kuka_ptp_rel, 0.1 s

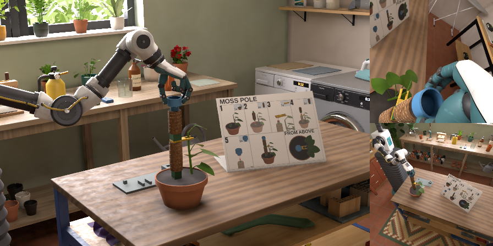R joints 60 29 73 10 -98 10, 570 -495 1224, 0 -1 -100, 89 -45 1, 41, tips 16 18 124, 24 74 126, 6 75 125, -10 40 61, -21 40 56. Torso joints 442. Base. Camera -529 -1811 1636, 63 73 -28, 75 -66 -2

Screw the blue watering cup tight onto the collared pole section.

PTP_REL {A1 0.53, A2 -1.27, A3 -1.23, A4 -4.25, A5 -0.43, A6 4.10}
GRIP(26.8)
SET_little({little_x 0.0, little_y 0.1, little_z -0.9})
